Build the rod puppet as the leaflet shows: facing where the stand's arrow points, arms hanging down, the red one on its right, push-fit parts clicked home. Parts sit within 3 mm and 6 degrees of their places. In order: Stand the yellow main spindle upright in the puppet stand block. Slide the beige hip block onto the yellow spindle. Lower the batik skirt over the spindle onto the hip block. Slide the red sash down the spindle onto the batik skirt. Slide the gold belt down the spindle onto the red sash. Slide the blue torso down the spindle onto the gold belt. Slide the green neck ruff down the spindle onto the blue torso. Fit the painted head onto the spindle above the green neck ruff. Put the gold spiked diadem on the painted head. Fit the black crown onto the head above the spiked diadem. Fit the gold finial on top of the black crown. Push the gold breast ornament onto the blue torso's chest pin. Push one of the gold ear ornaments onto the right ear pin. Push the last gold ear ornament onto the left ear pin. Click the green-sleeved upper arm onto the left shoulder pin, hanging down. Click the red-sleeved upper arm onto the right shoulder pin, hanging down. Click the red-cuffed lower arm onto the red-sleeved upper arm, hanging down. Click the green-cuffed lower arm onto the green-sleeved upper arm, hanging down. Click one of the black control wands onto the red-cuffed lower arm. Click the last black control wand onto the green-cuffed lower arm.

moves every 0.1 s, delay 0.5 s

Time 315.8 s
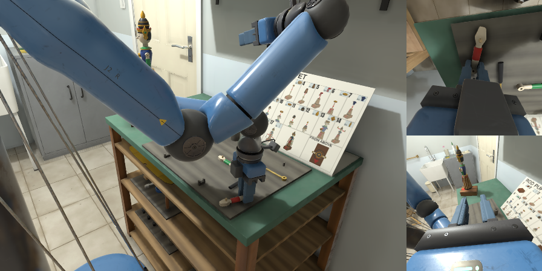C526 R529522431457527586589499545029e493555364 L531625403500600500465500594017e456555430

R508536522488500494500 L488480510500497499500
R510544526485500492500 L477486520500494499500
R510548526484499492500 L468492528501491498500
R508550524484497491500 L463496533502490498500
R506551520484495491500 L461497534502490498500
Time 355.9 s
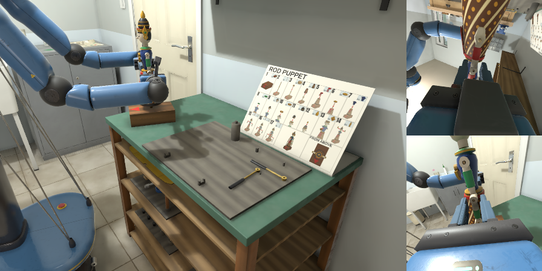C526 R447571533473500596596503527029e384566463 L438571563527500404596499527029e352559583

R501515493485509498500 L479516474517494506500
R501515493485509499500 L479517473516495507500
R500514493485509500500 L478518472516495507500
R500514493485510500500 L478518472516496507500
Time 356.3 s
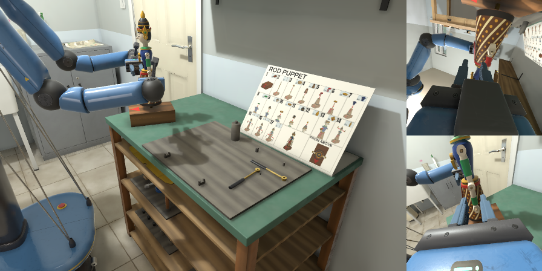C526 R448575526482515597598502518029e379568460 L425578565530516406595500530029e339567579

R500514492485509500500 L477518472516496507500
R500513492485509501500 L478518473515495508500
R500512492486509501500 L479517475514495508500
R500509494489506501500 L483513481511497506500
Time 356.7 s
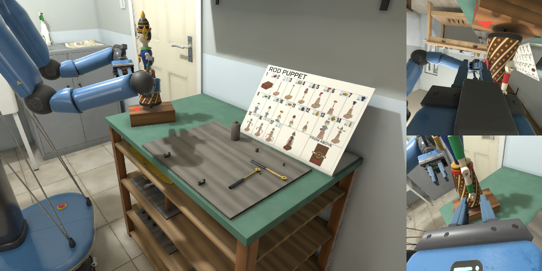C526 R449582523496538592600502503029e372571460 L416585553535542416592500539029e324574568

R500507496493504501500 L488509487508498504500
L495504493
R500501499499501500500
L500500500
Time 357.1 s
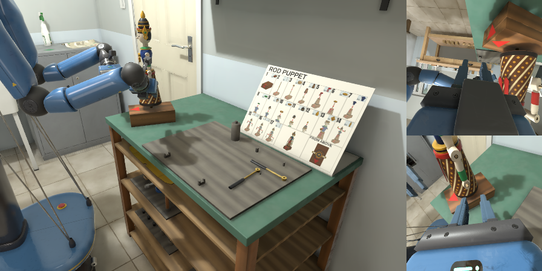C526 R449588520508558581599502489029e367573460 L406593541535565432589500545029e311577560

hold
hold
B501497500
B503492500
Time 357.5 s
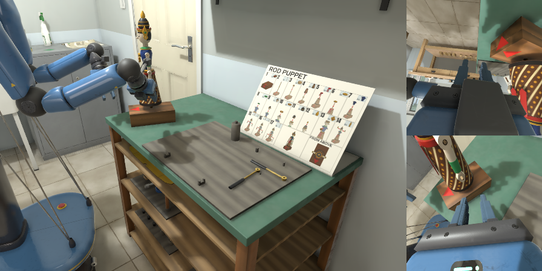C526 R449591518513567573598501481029e365574461 L400597535533575442587500549029e306577558

B505487500
B507481500
B509475499
B511470499
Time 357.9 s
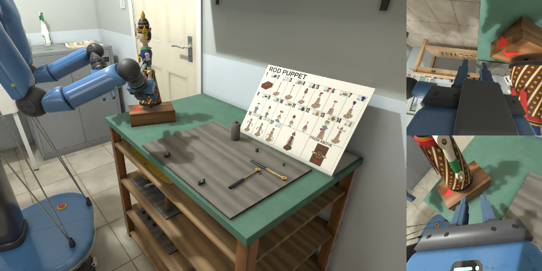C526 R449591517513567573598501481029e365574461 L400598535532575442587500549029e306577558

B513466499
B515461500
B516457500
B517452499
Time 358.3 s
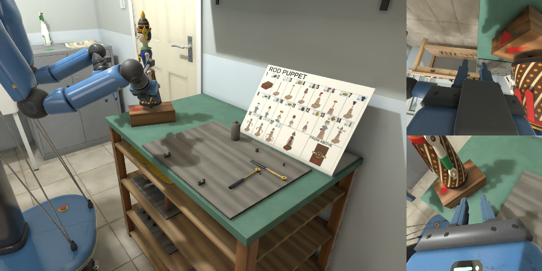C526 R453591512513567573598501481029e369574456 L405597530533575442587500549029e309577553

B519448499
B521445499
B522442499
B522440499
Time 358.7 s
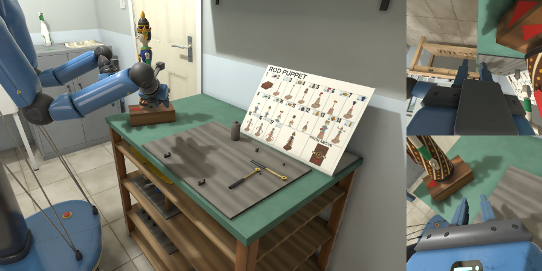C526 R463591501514567573598501481029e379574444 L414597518532575442588500548029e320577541

B523437499
B524435499
B524434499
B525433498
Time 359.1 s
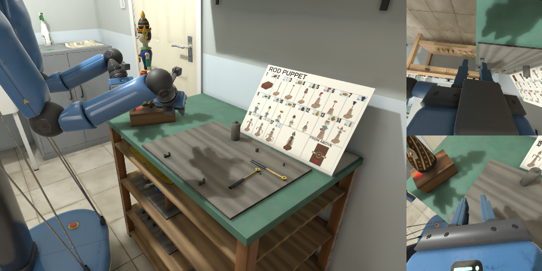C526 R481591479514567573598501480029e395574425 L432597497532575442588500548029e336577522

B525433498
B525433499
B525433499
B525434499
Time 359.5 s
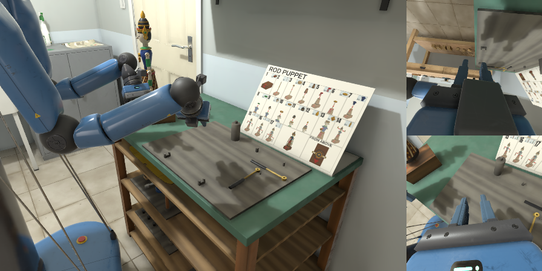C526 R500591455514567573598501480029e414574402 L452597473532575442588500548029e355577500

B524436499
B523437499
B522439499
B521442499
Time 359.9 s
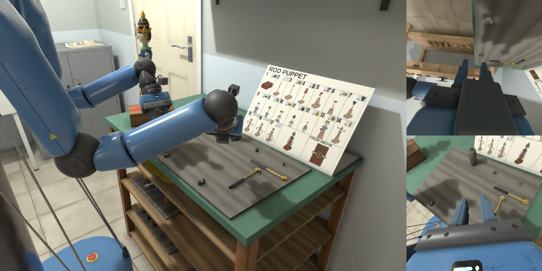C526 R521591430514567573598501480029e434574377 L473598448532575442588500547029e376577475

B520446499
B519449499
B518452499
B516456499
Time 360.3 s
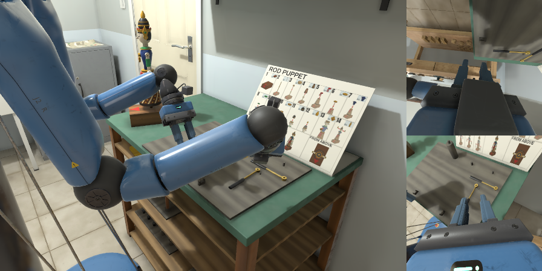C526 R538591409514567573598501479029e454574353 L490598427531575442588500547029e396577451

B514462499
B513466499
L498499501500500500500 B511471500
B509476500
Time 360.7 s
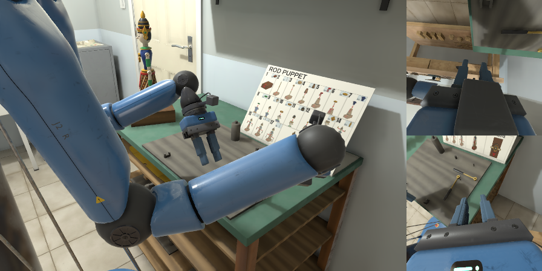C526 R557591386515567573598501479029e470574333 L509598404531575441588500547029e413577431

B507481499
B505486499
B503492500
hold
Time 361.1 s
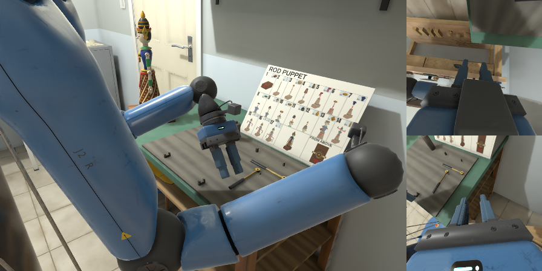C526 R568591372515567573598501479029e482574318 L520598390531575441588500547029e425577417

hold
R501501505497502501500 L506503510503499502503
R503504508493503501500 L515506518507498504500
R506506511490505502500 L524509526511497506500
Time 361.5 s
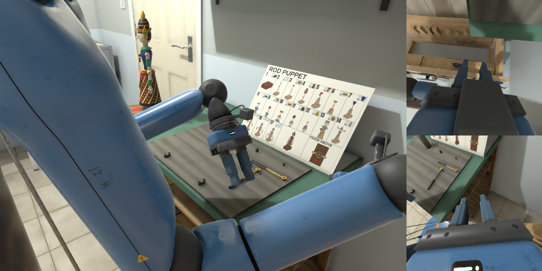C526 R573591365515567573598501479029e488574311 L525598384531575442589500547029e431577409

R508508514488506504500 L530512532514496508500
R508508516486507504500 L532513536515495509500
R506507517486507504500 L531513537515495509500
R505507517486507504500 L530512537515495509500
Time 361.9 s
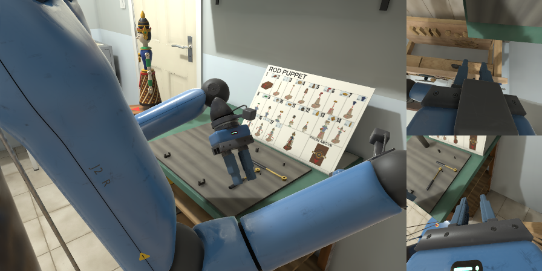C526 R574592367516570570597501477029e489574311 L527598387530577444588500547029e433577409

R506507516486508505500 L530511537515495510500
R507507515486508506500 L531511536515495510500
R507506516487507506500 L530512535515496510500
R505506516487506505500 L526513531513496509500
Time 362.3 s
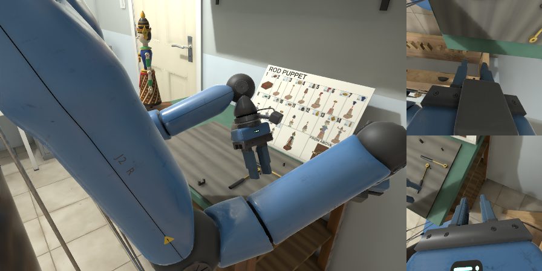C526 R577595373517582554595501468029e494572316 L541604401523590463585500553032e449575411

R504505514488506505500 L521514526510497507500
R503503511491505504500 L514515517507498504500
R502502507494504503500 L508515509504499502500
R500501503 L503510503
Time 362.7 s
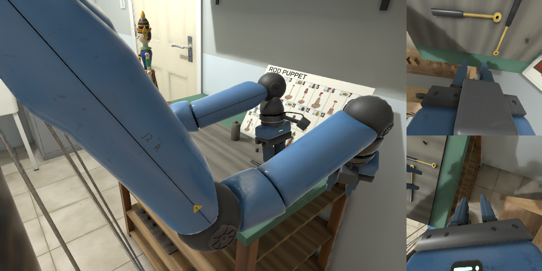C526 R580599380515593533590501457029e501567325 L554609417510598485581501559032e468568414

L501503501501500500500
R500499499500500500500
L499500499
hold
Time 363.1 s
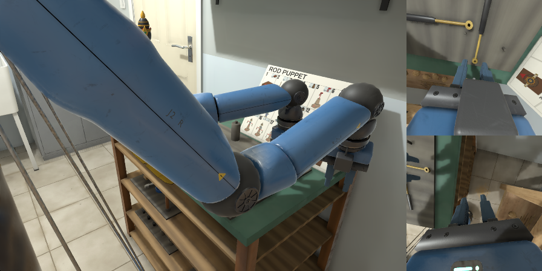C526 R582601386510598517586500449029e509560334 L562616427500600498578501562032e482559416

hold
hold
hold
hold
